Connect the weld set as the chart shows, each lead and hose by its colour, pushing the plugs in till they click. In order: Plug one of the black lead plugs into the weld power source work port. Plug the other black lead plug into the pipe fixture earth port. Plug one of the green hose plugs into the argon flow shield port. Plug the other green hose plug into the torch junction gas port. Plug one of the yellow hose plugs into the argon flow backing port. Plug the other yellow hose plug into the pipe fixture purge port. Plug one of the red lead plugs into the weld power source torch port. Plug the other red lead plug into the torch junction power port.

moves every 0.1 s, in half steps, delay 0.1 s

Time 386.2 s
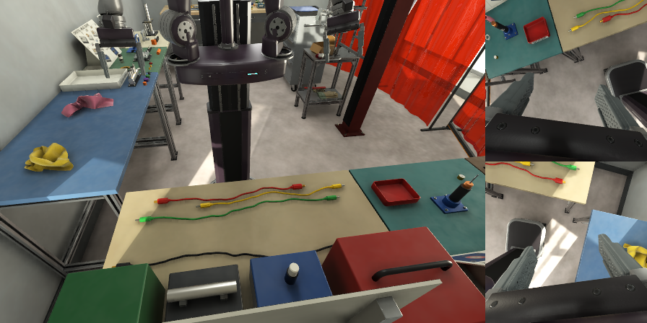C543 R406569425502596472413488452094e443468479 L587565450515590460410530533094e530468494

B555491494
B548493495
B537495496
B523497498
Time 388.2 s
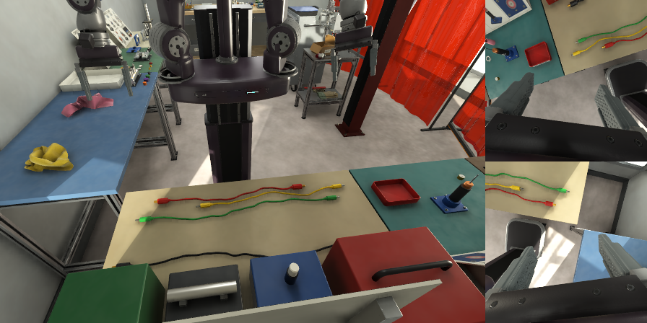C543 R404574401501596471412487454094e443472450 L586571423515590460411530534094e529472463

R500554500e492544494 L500554500e510544496
R500546500e498542498 L500548500e504544498
R500540500e502542502 L500540500e498544500
R500540500e502542502 L500538500e498542500
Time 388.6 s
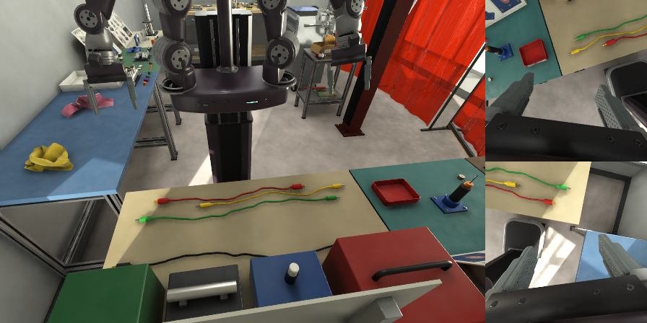C543 R404585401501596471412487454094e442481449 L586582423515590460411530534094e530481462

R500540500e500542500 L500540500e500542500
R500540500e500542500 L500540500e500542500
R502542500e500542500 L500542500e502542500
R500540500e502542500 L500542500e500542500
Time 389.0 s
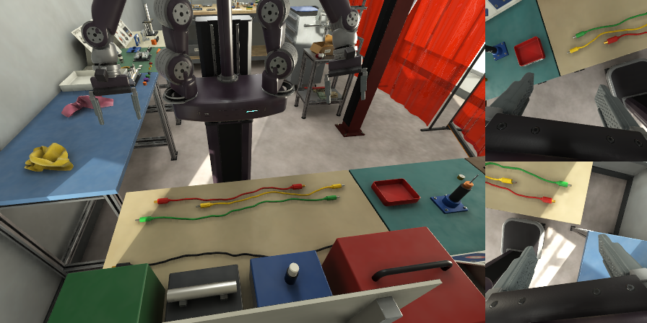C543 R404593401501596471412487454094e442490449 L586589423515590460411530534094e530490463

R500540500e500542500 L500542498e500544500
R500540500e500542500 L502540498e498542500
R500540500e502542502 L500538500e498542500
R500534500e506542504 L500532500e492542502
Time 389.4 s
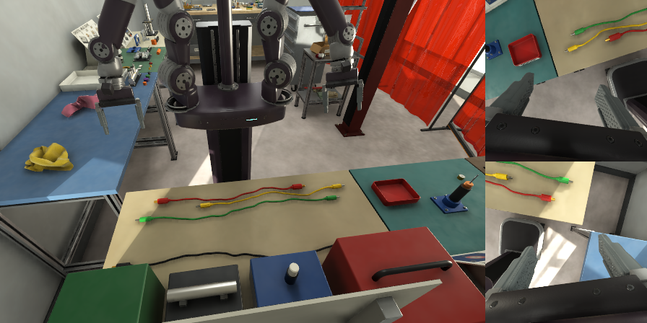C543 R404603401501596471412488454094e442499449 L586600423515590460411530534094e530500463

R500522500e508534506 L500522500e490534504
Re506518504 Le494518502
hold
hold
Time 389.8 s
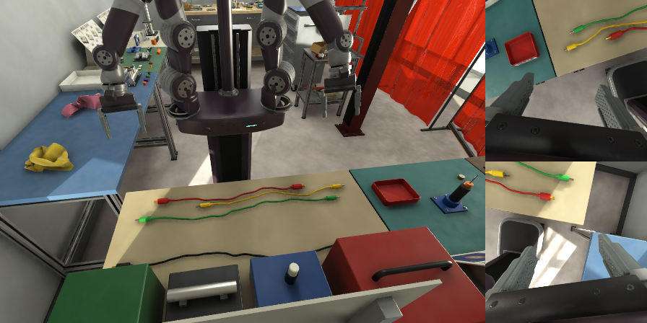C543 R404607401501596471412487454094e443506450 L586603423515590460411530534094e528506463

hold
hold
R506502492500506496460 L516500486498494500460
R512502484500512492460 L535496469494486500460
R520504476500518488460 L551494449490480498460
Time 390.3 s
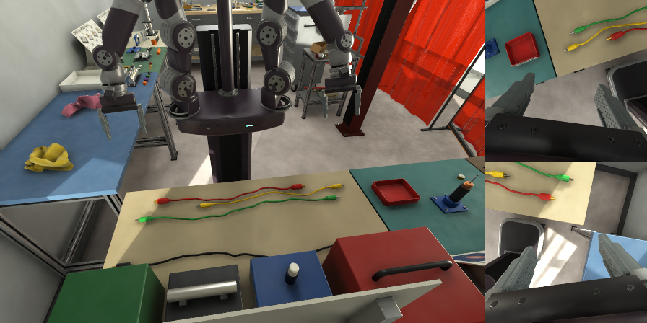C543 R404607401502596471412488454094e443506450 L586603422515590460411530534092e530506463

R527506471498522486472 L561494435488474498500
R531508463496526486500 L565494423486470498500
R533508457496528484500 L566494413482466500500
R535510455496530484500 L560496409480466500500
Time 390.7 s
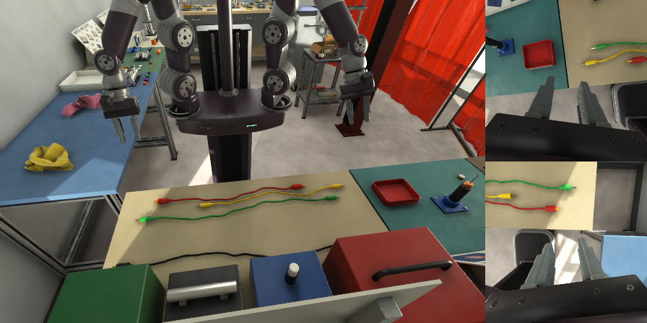C543 R410609394506595470405497470036e440506448 L599602409523587457406532514037e541506458

R535510453494532486500 L552498407480466500500
R537512453494532488500 L542500407480466502500
R539514451492532490500 L534502409480466504500
R539516449492532492500 L526506410480466504500
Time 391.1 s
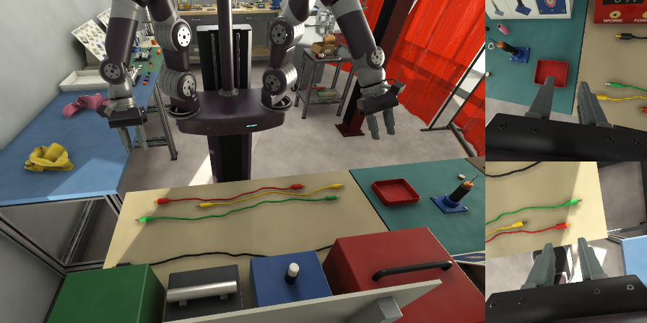C543 R418611384509593466401507492036e438506443 L611603389534582453406530485037e552509448

R539516449492534494500 L518508410478466504500
R537516447490534496500 L508510410478466506500
R535516449490532498500 L500514416480468506500
R535516449490532500500 L492522420480468506500
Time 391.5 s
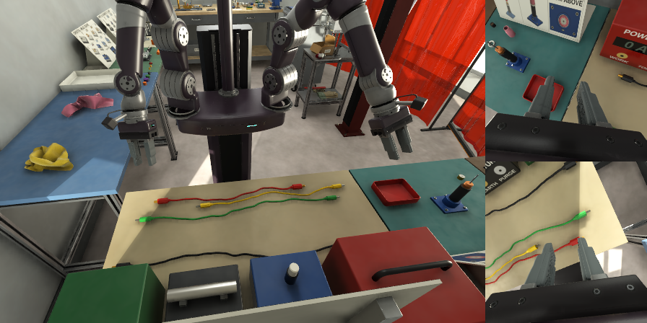C543 R426616373504591459402512516036e437508436 L615606371542577452412523459037e557515437

R535518451490532502500 L485526424480468508500
R533518453488534506500 L477530428478466508500
R531516455488532508500 L469534431480468508500
R529516457490532510500 L461540439480468508500
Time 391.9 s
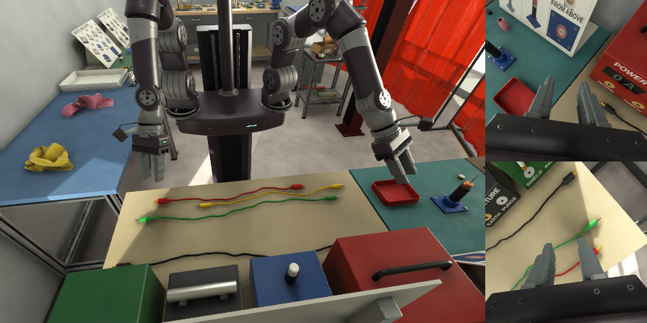C543 R434620362492588454409512539036e441512427 L612613354550573453424511436037e557525426

R525518456490532510500 L455544445480468508500
R523518458490530512500 L451550451480468508500
R521518464490528514500 L445552459480468508500
R519518468492528516500 L439558467480466508500
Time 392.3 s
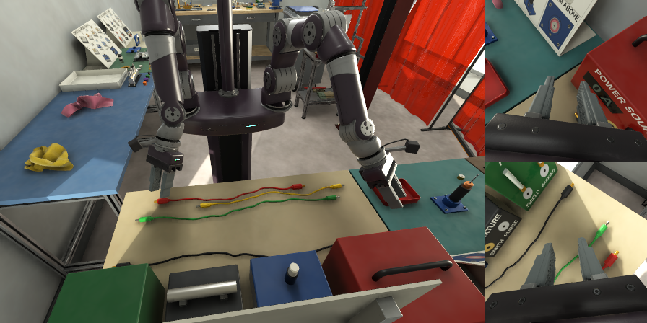C543 R440625352474584452419509559036e448518416 L604623342557570456442497419037e553537415

R515516470492528518500 L436562475482468508500
R515516472492528518500 L432568485482468508500
R512518476492526518500 L428570493482468508500
R514526474494520516500 L430572503484470506500
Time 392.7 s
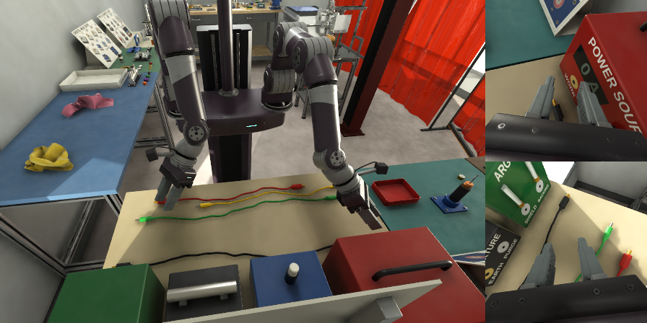C543 R444629345454577455433503574036e458526405 L590637336563568462464482408037e545549406

R517534468496514512500 L432570511484472506500
R515538472498508508500 L446558513486476504500
R506536480 L460542513492482502500
R502522490 L478522510496492502500
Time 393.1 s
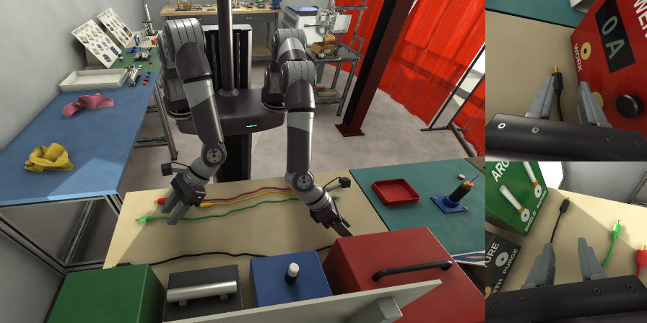C543 R447635339442571459442500582036e466537396 L578650337568567468483472406037e536561401

hold
L500498502
hold
hold
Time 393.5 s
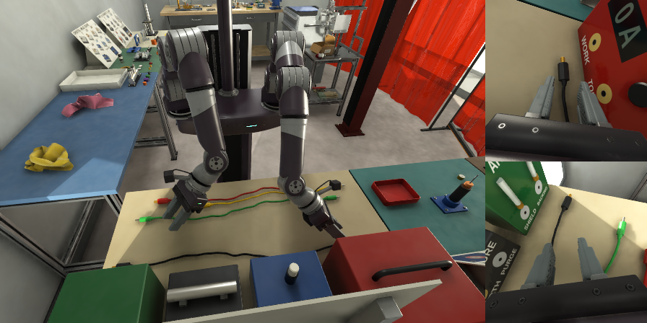C543 R448639337442570459443500582036e467539394 L574654338569566470489469406037e534564400

hold
hold
R498496502 L498496502
hold
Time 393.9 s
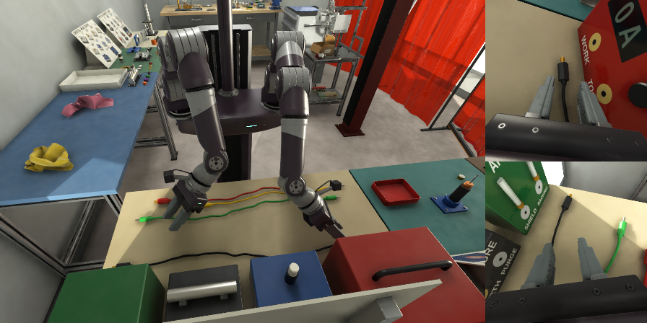C543 R448639337442570459442500582036e467539394 L574655338569566470489469406037e534564400

hold
hold
L508498498504504498515
L516500496510510496500
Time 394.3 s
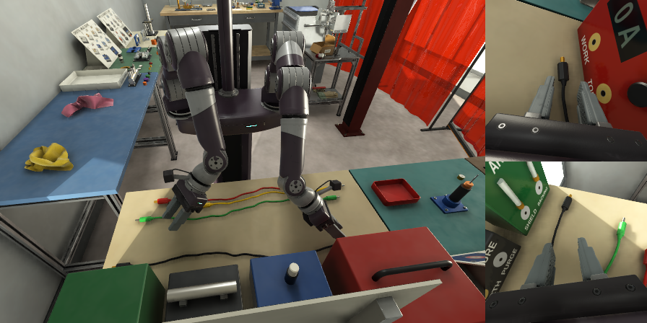C543 R448639337442570459442500582036e467539394 L574654338569566470489470405037e534564400

L524504494516516494500
L526506493520520492500
L524508492522520490500
L520508494520520490500
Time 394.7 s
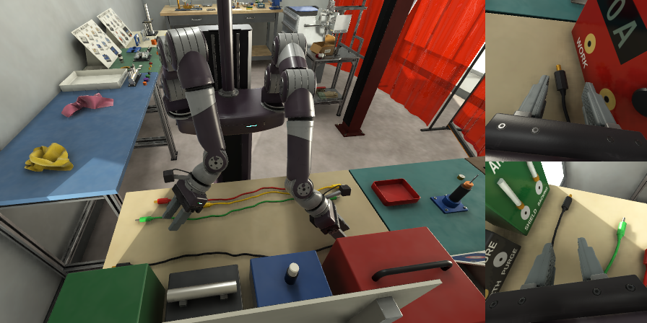C543 R448639337442570459442500582036e467539394 L579656336568567471476483405052e537565398

L516510496518520492500
L514512498518518494500
L510516498512512496500
L508520498506508498500
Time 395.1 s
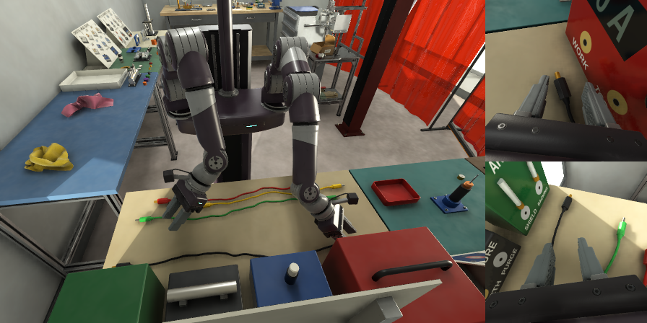C543 R448639337442570459442500582036e467539394 L582658335568568471463497407052e540567396

L504518500502504498500
L502514502
L500508502
L500504502
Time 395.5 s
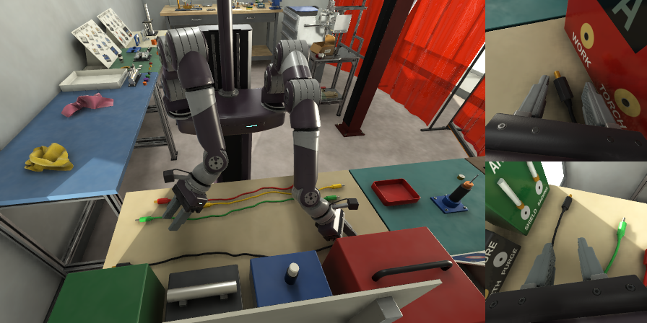C543 R448639337442570459442500582036e467539394 L584662334568567471460500408052e541570395

hold
hold
L498498502500500500460
L498498502500500500460
L500498502500500500460
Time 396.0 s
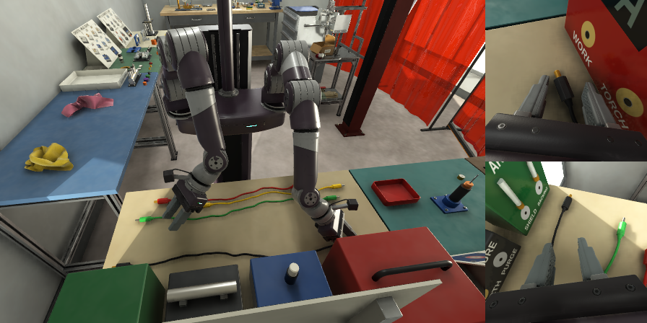C543 R448639337442570459442500582036e467539394 L584663334568567471460500408047e541571395

L500498502500500500490
L500498502500500500491
L500498502500500500491
hold
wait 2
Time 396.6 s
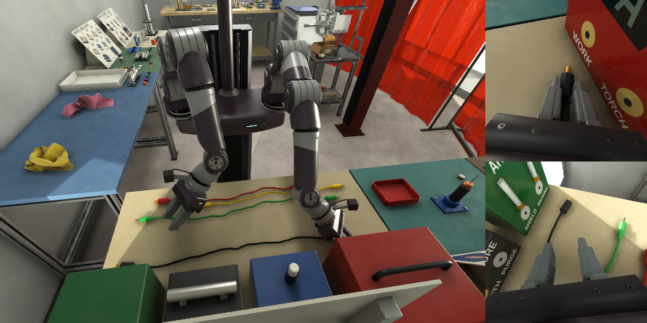C543 R448639337442570459442500582036e467539394 L584663334568568471460500408019e541571395

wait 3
L498498504
hold
hold
L500498502
hold
L500496502
L500482502
L500468504500504498500
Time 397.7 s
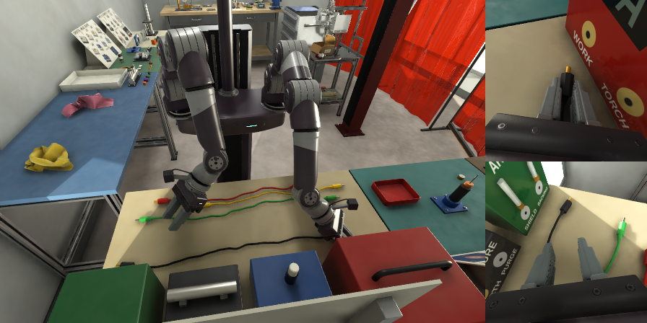C543 R448639337442570459442500582036e467539394 L584663334568568471460500408019e541570395

L502460506502512496500
L506458506504520494500
L508460506506528492500
L510462510506532492500
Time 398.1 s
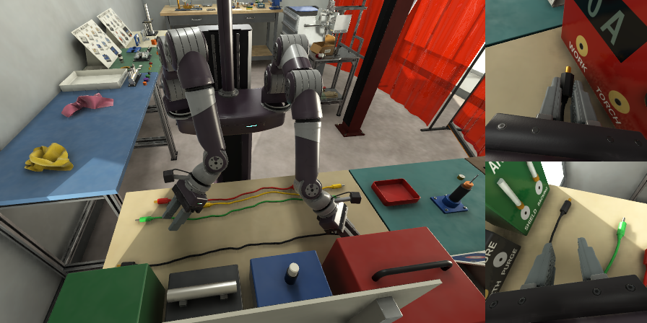C543 R448639337442570459442500582036e467539394 L584656335566566466452502412019e541564398

L514468512506532492500
L516474514506532492500
L516480516506534490500
L516486516506534490500
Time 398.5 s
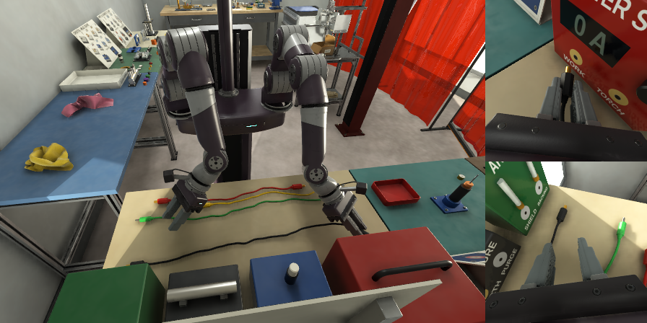C543 R448639337442570459442500582036e467539394 L587649337561565453433510426019e545557405

L518492514506534492500
L518496512506532492500
L516502508506532492500
L516506506506534492500
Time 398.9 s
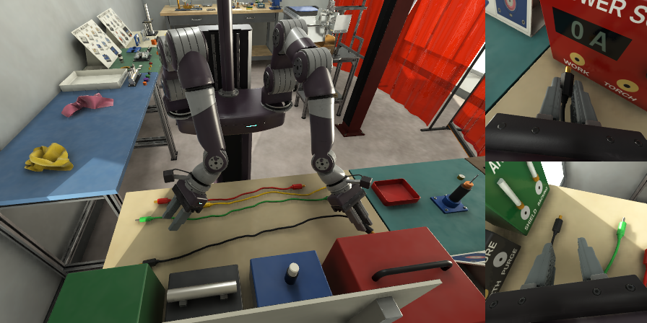C543 R448639337442570459442500582036e467539394 L591647340552563442418518446019e549556413

L514508502506534490500
L512508498506534490500e522516512
L508512492506532492500e524512498
Re500502498 L506512488506530494500e522516494
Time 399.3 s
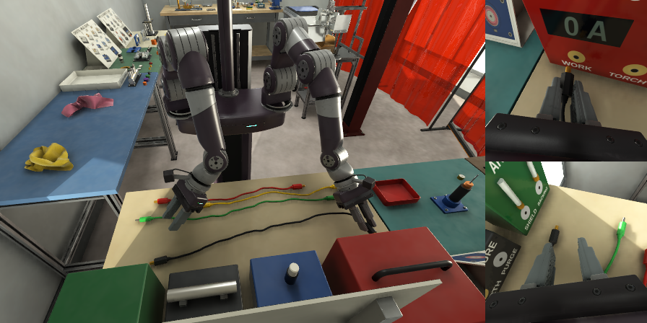C543 R448639337442570459442500582036e467539394 L594649340542563435409525466019e554559418

L502512484504522494500
L500508484502514496500
L500504492500508498500
hold
